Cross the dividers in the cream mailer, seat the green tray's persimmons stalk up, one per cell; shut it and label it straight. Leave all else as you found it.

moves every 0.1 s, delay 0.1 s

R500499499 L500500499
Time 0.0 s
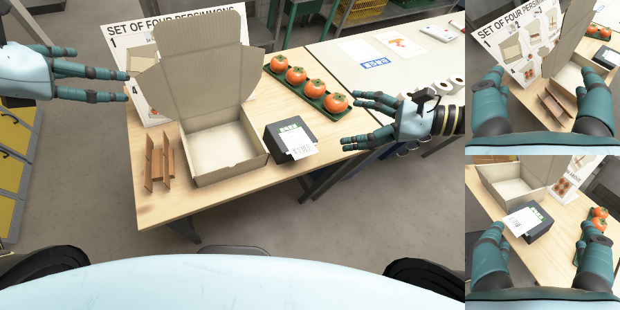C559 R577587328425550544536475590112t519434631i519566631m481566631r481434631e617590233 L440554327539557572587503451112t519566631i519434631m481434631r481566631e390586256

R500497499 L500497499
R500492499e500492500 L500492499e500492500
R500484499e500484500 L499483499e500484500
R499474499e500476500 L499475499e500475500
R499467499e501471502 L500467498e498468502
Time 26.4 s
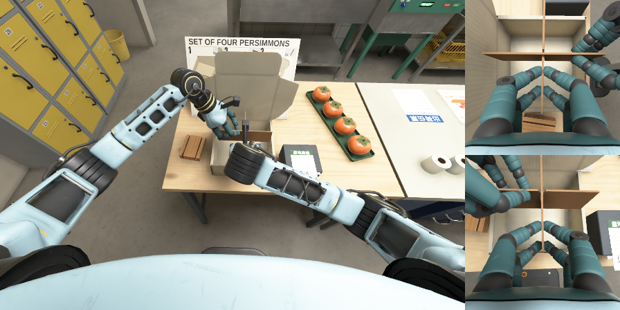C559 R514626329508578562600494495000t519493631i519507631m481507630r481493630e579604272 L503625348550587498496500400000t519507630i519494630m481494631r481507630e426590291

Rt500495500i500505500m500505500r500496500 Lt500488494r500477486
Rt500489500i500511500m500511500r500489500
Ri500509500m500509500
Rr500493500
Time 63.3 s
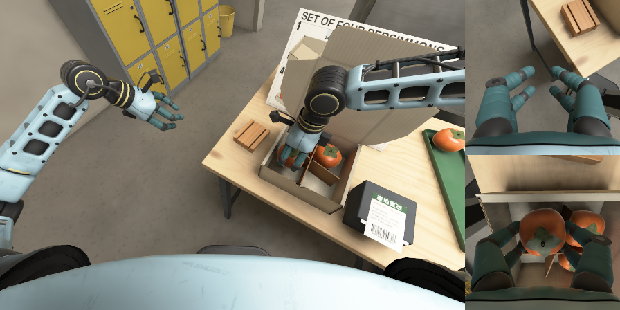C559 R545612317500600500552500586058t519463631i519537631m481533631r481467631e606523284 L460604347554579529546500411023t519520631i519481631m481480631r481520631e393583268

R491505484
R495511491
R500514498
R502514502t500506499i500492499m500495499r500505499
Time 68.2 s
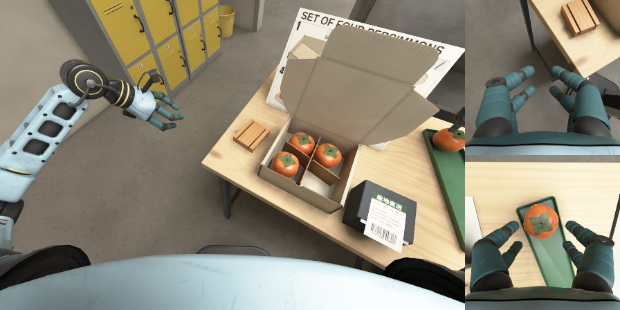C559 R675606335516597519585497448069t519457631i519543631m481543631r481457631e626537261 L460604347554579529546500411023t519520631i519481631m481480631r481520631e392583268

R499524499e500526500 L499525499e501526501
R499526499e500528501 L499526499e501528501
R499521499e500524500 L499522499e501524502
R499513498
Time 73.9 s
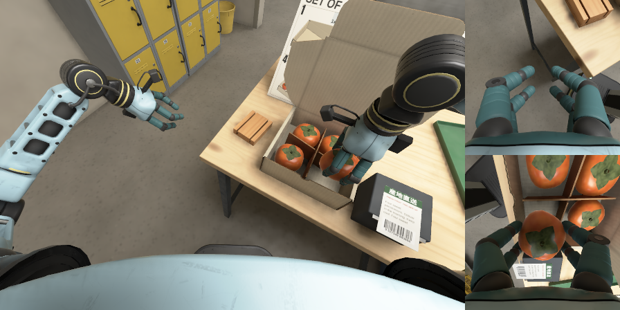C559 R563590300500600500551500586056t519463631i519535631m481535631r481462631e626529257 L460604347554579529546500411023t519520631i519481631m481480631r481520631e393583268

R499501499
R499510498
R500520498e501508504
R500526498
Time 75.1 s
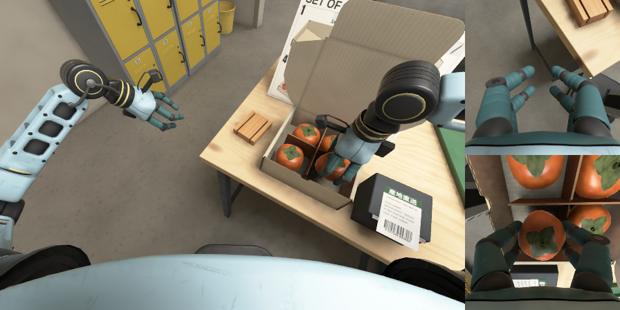C559 R566601305500600500551500586056t519463631i519535631m481535631r481462631e626532259 L460604347554579529546500411023t519520631i519481631m481480631r481520631e393583268

R490500484
R491506486
R496512493e497495504
R500515499
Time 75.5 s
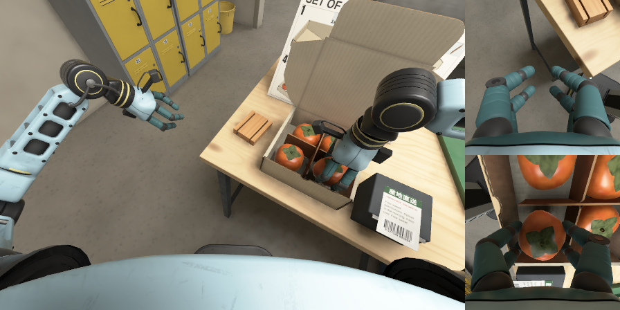C559 R564602301500600500551500586056t519463631i519535631m481535631r481462631e626532259 L460604347554579529546500411023t519520631i519481631m481480631r481520631e393583268

R501514503t499505499i501493499m501494499r501505499
R501510502t500501500i500498500m500498500r500501500
Rt500499500i500501500m500501500r500498500
Rt500498500i500502500m500502500r500498500
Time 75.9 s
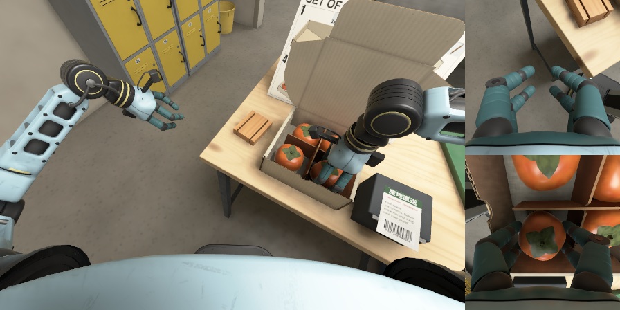C559 R564607302500600499551500586057t519462631i519536631m481536631r481462631e625531260 L460604347554579529546500411023t519520631i519481631m481480631r481520631e393583268

R500497499
R500487499
R500475499
R500464499i500501500m500502500r500501500
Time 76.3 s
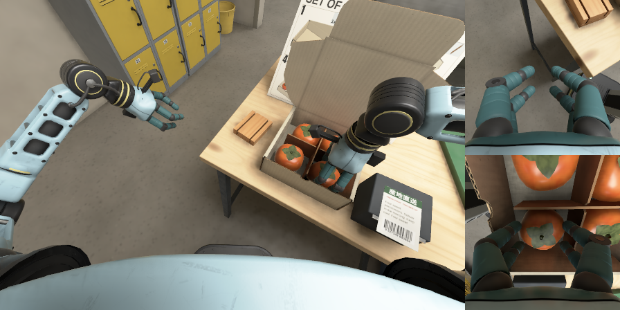C559 R564604302500600500551500586060t519461631i519537631m481537631r481460631e625531259 L460604347554579529546500411023t519520631i519481631m481480631r481520631e393583268

R501458499501501500500r500501500
R508451498502502502500m500501500
R518447498504505504500t500508500i500493500m500493500r500507500
R533451497507508507500t500512500i500488500m500488500r500512500
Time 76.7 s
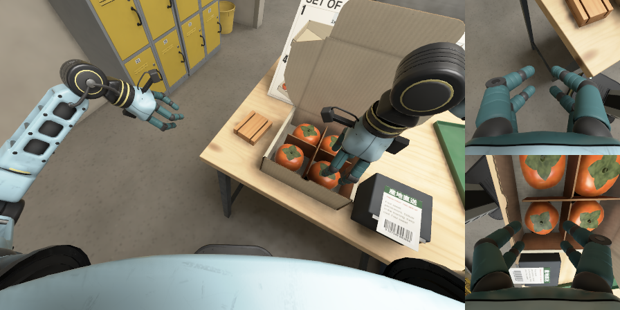C559 R566589302498600502553499585059t519462631i519537631m481537631r481462631e627531253 L460604347554579529546500411023t519520631i519481631m481480631r481520631e393583268

R546458496510511510500t500512500i500488500m500488500r500512500
R554465496512513512500t500512500i500488500m500488500r500512500
R556469496513514512500t500501500i500497499m500497499r500503499e502571456
R555472495512514512500t500505499i500492498m500492498r500508498e494561467
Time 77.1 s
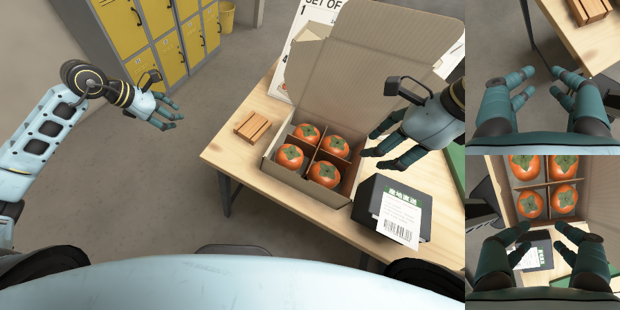C559 R579577302487598514563497578033t519476631i519525631m481525631r481474631e631546240 L460604347554579529546500411023t519520631i519481631m481480631r481520631e393583268

R552474495511513510500t500501500i500499500m500498500r500502500e492547474
R544478495509511508500t500504499i500494499m500495499r500505499
R533483497507509506500t500503501i500498501m500498501r500502501
R520490498t500502500i500497500m500497500r500503500
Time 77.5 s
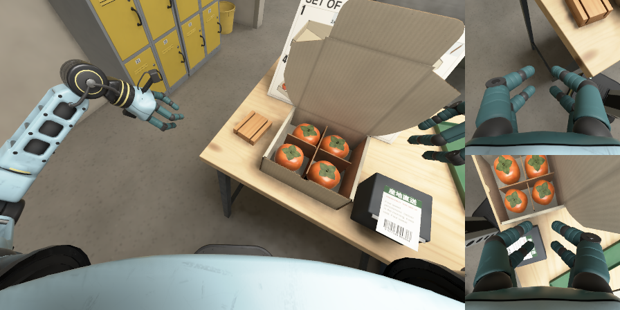C559 R596568301478593530574496567025t519479630i519520630m481520630r481479630e629566230 L460604347554579529546500411023t519520631i519481631m481480631r481520631e393583268

R509495499502503501500t500505499i500492498m500492498r500508498
R503498499t500501500i500498500m500498500r500502500
Rt500504499i500494498m500494498r500505498
Rt500498501i500504501m500504501r500497501
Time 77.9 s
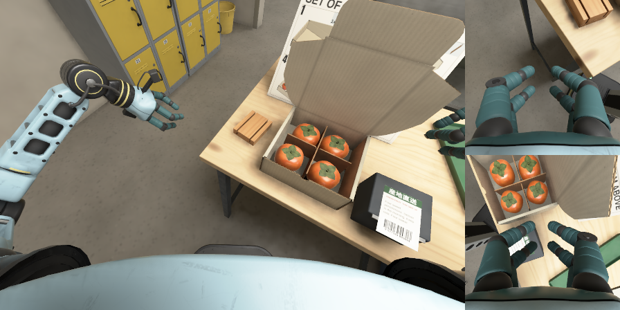C559 R598566301478592532576496565018t519482630i519516630m481516630r481483630e628567229 L460604347554579529546500411023t519520631i519481631m481480631r481520631e393583268

hold
R500498499m500505502r500496502 L500498499
R500493499i500503501e500493500 L500493499e500493500
R499486499e500486499 L500485499e500485500
R499478499e500478499 L499477499e500477500
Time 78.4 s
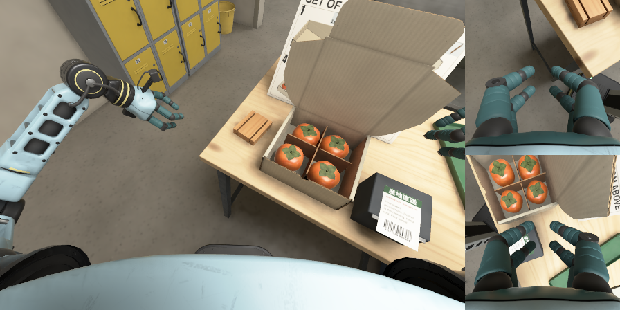C559 R599566301478592532576496565023t519480631i519519631m481520631r481480631e628566229 L460604347554579529546500411023t519520631i519481631m481480631r481520631e393582268

R499471498e501472501 L499471499e500473501
R500466499e502468502 L499466499e500471502
R500467499e501469502 L500467499e500471502
R500470499e501470501 L500470499e500472501
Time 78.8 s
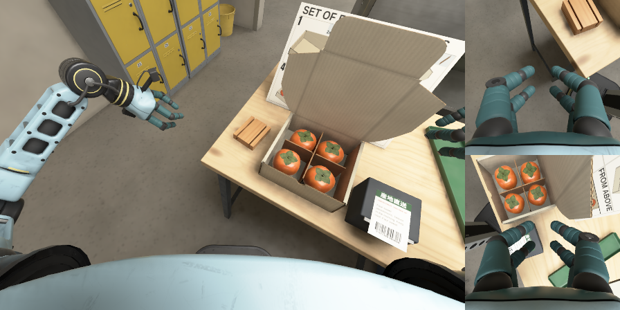C559 R598565301478592532576495565024t519480631i519520631m481520631r481480631e629565230 L460603347554579529546500411023t519520631i519481631m481480631r481520631e393581269

R499472499e500472500 L500472499e500473501
R499474499e500474500 L500474499e500474500
R499473499e500474500 L499474499e501474500
R500472499e500473500 L499472499e501473500
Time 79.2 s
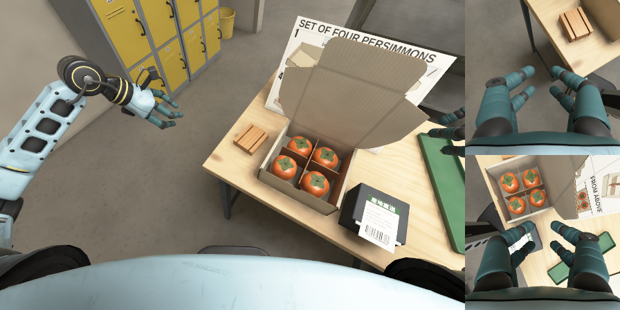C559 R598565301478592532576496565024t519480631i519520631m481520631r481480631e629566230 L460602347554579529546500411023t519520631i519481631m481480631r481520631e393582269

R500472499e500472500 L499472499e501472500
R500471499e500471500 L500470499e500471501
R499472499e500472500 L500472499e500472501
R499472499e500472500 L500472499e500473501
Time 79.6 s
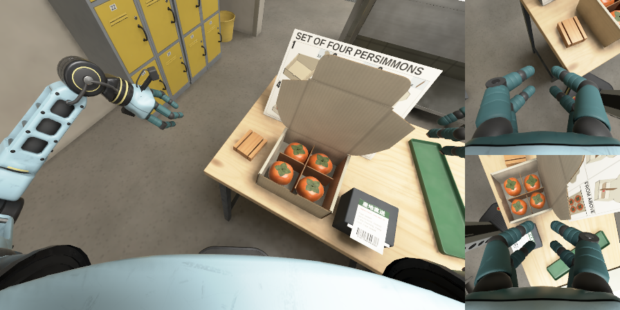C559 R598565301478592532576496565024t519480631i519520631m481520631r481480631e629565230 L460602347554579529546500411023t519520631i519481631m481480631r481520631e393581269

R499474499e500474499 L500474499e500474500
R500478499e499476498 L499478499e501475499
R500484498e498483497 L499485499e501481498
Le501489499
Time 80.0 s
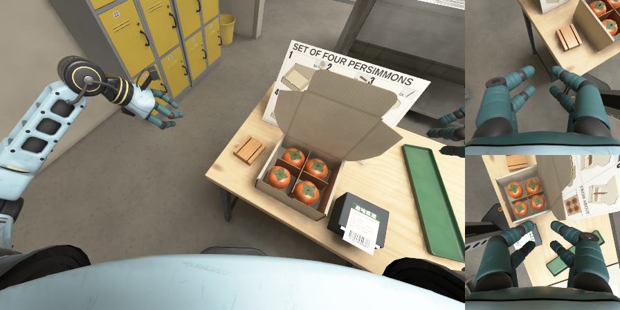C559 R598565301478592532576495565024t519480631i519520631m481520631r481480631e629566230 L460603347554579529546500411023t519520631i519481631m481480631r481520631e393583269

hold
R499499499
hold
hold
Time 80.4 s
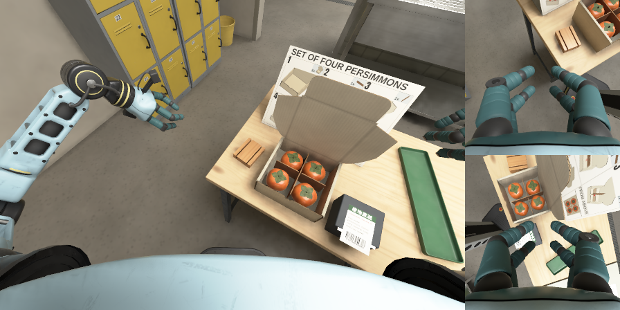C559 R598567301478592532576496565024t519480631i519520631m481520631r481480631e628567229 L460604347554579529546500411023t519520631i519481631m481480631r481520631e393583268

hold
hold
B499501493
B496503481
B493505465
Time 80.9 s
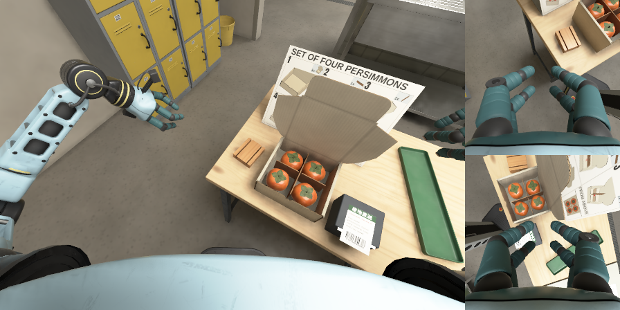C559 R598567301478592532576496565024t519480631i519520631m481520631r481480631e628567229 L460604347554579529546500411023t519520631i519481631m481480631r481520631e393583268

B491508451
B489510440
B488511431
B487511426
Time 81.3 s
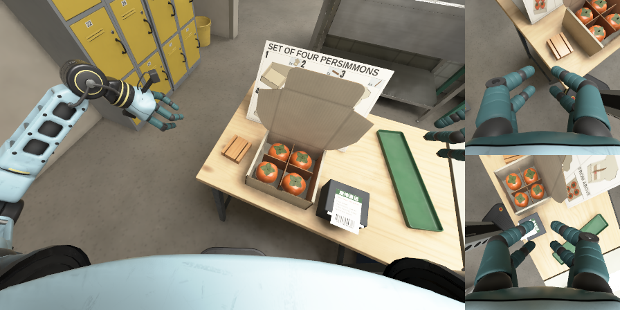C559 R598567300478592532576496565024t519480631i519520631m481520631r481480631e628567225 L460604347554579529546500411023t519520631i519481631m481480631r481520631e393583270

B487512424
B487512427
B488511432
B489509440
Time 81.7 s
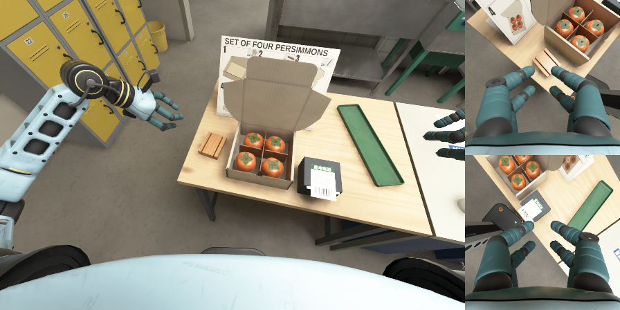C559 R598567301478592532576496565024t519480631i519520631m481520631r481480631e628567226 L460604347554579529546500411023t519520631i519481631m481480631r481520631e393583270

B491507452
B494505466
B497503481
hold
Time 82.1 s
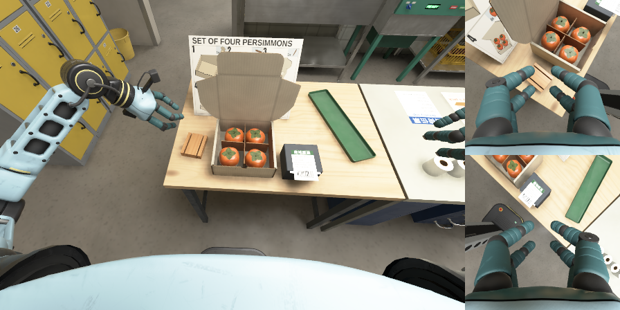C559 R598567301478592532576495565024t519480631i519520631m481520631r481480631e628567230 L460604348554579529546500411023t519520631i519481631m481480631r481520631e393583269

hold
hold
R500499498 L500499498
hold
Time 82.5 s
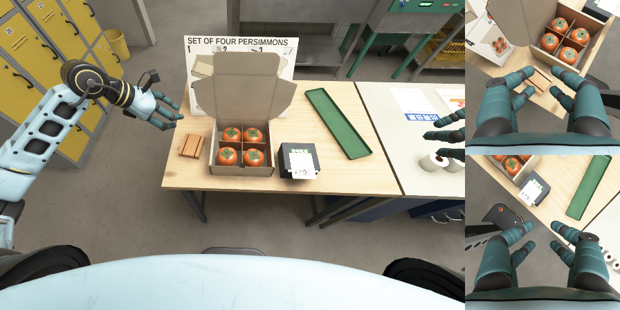C559 R598567301478592532576496565024t519480631i519520631m481520631r481480631e628567229 L460604347554579529546500411023t519520631i519481631m481480631r481520631e393583268

hold
hold
hold
hold
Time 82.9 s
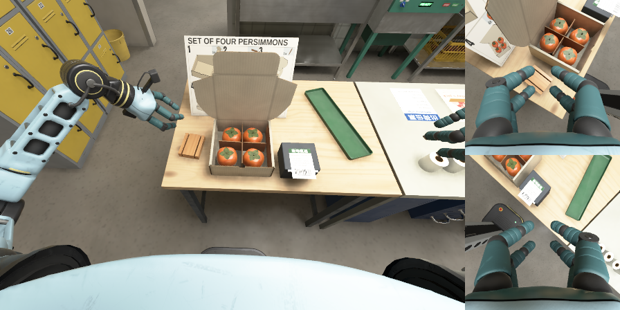C559 R598567301478592532576496565024t519480631i519520631m481520631r481480631e628567229 L460604347554579529546500411023t519520631i519481631m481480631r481520631e393583268

Re499507506
Re497512512
Re496516516
R498501502501499500500e496514515
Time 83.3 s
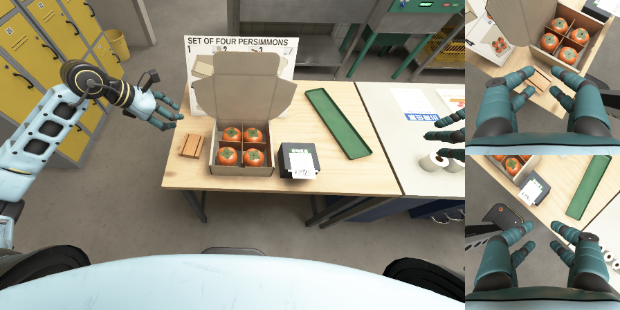C559 R598567301478592532576495565024t519480631i519520631m481520631r481480631e628569231 L460604347554579529546500411023t519520631i519481631m481480631r481520631e393583268

R494505510502497502500e497509511
R489510521504495503500
R483516534506492505500
R478521544508489506500
